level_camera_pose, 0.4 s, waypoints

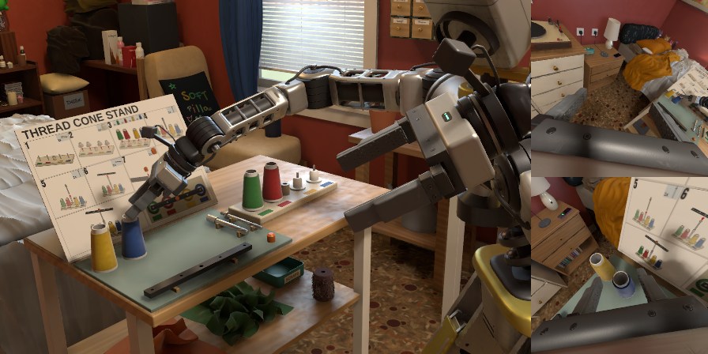R -288 488 1187, -74 67 -9, -11 1 99, 62. L 80 224 576, -88 46 10, 5 -12 99, 110. Base. Camera 1407, -1 34 94, 100 4 0
R428622547426567491489501599062 L520556394412546510505488599110 B500500500

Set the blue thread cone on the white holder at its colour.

R425632546
